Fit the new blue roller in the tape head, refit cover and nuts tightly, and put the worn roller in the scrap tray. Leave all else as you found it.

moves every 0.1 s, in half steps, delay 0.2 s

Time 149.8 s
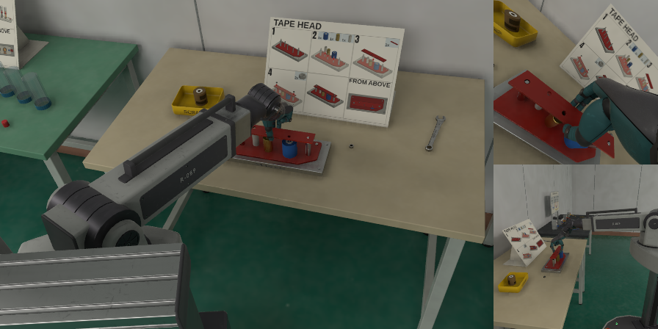C545 R498736524500600500531500595035t515520622i523570623m506570623r492528565l483531557e478683477

R499504501
R500506500
R500506500499500501500
R499506501
R499506501
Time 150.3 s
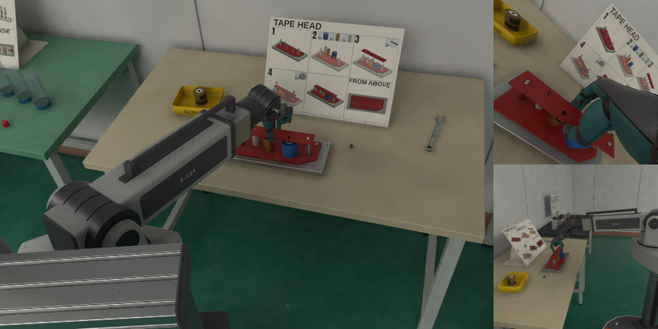C545 R498737524500600500531500595035t515520622i523570623m506570623r492528565l483531557e478684477

R499506501
R501506501t501526492r500501498l501500500
hold
hold
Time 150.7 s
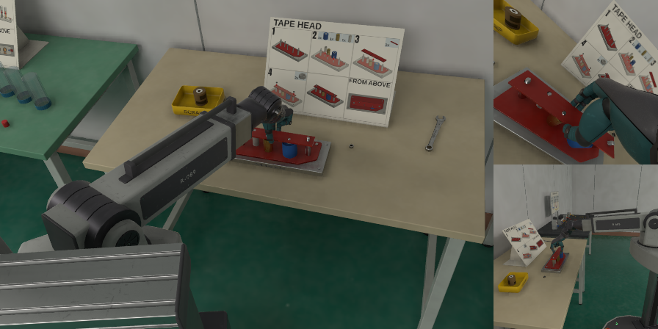C545 R498739524499600499531501595035t515520622i523570623m506570623r492528565l483531557e478685478

R499500501
hold
R499502501t501520495i500491499m500490497
Rt500507499i500497500m500496499r500500499
Rt500499500i500501500m500501500r500500501
Rr499500500
Rt500499500i500501500m500501500r500500499
Rr500500499
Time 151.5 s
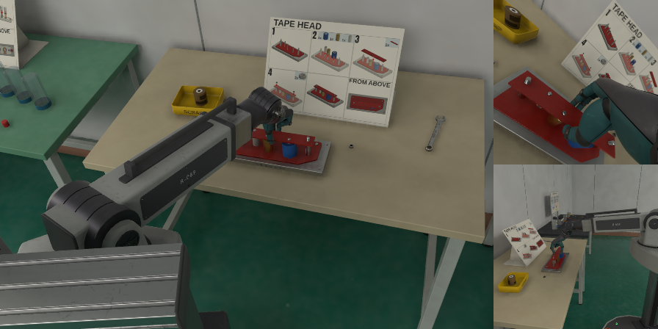C545 R498739524499600499531501595038t515519622i523571623m506571623r492529565l483531556e478685478

Rt500497500i500503500m500503500
Rt500494500i500507500m500509500r500500503l500500503
Rt500495500i500507500r500499505l499500508
Rt500499500r499502509l499500506
R501498501r499502507l499501509
R501482501i500501500r499501504l500501506
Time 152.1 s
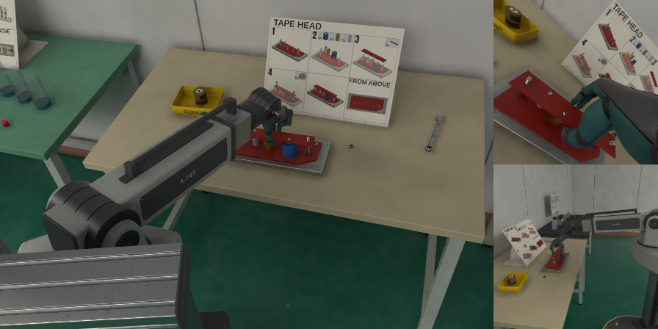C545 R498740524499600499531501595050t515513622i523578623m506579623r493528567l483531559e478686478

R500466503r499501505l500502506
R499454501m500499500r500501503l500501502
R500450503r500501502l500501502
R501468501r500501501l500500502
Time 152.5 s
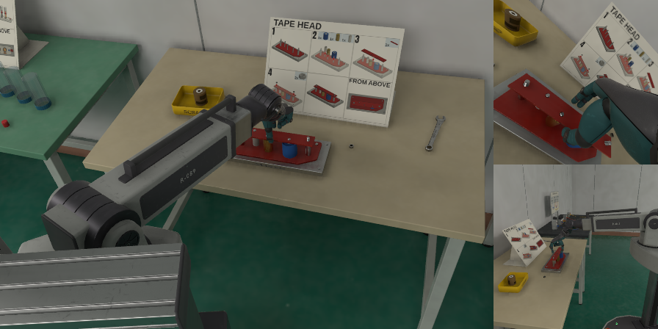C545 R498736524499600499531501595051t515515622i523580623m506581623r491530575l482531567e478683478

hold
hold
hold
R499500501
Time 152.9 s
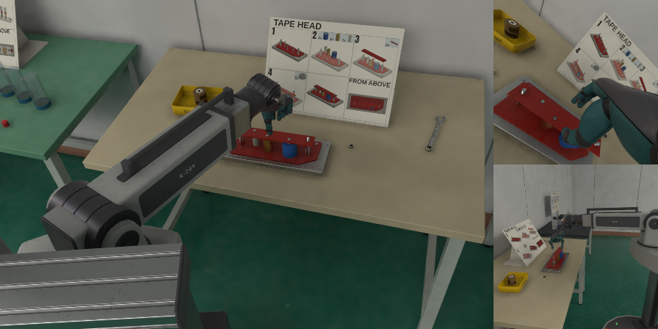C545 R498729524499600499531501595050t515515622i523580623m506580623r491531578l482532570e478677477

hold
Rt500498501i499504500m500497499
Rt500490501i497512499m499485494
Rt500482501i495519497m499469482
Rt501482500i495519496m500463469
Rt501484499i495513496m500473472
Ri498506498
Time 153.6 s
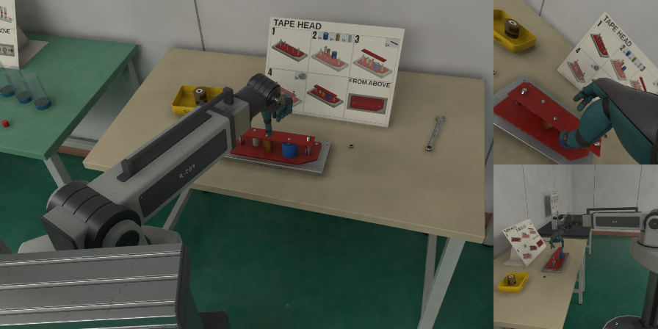C545 R498729524499600499531501595057t515506623i521591622m506564617r491532578l482532570e478677477

Rt500495499i498502499m501495492
Rm501498496
R503500503t500502499i499499500
R520500503500502500500t500506500i500495502
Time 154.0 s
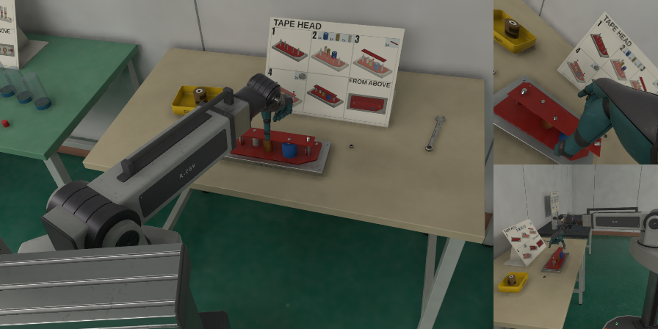C545 R498729524499600499531501595065t515490622i517603619m506537589r491532578l482532570e478677477

R540500503500506500500t500508500i500493502
R558502502500510500500t500510500i500491502
R573502504500512500500t499510499i499492502
R589500505500518497500t499511493i499492497
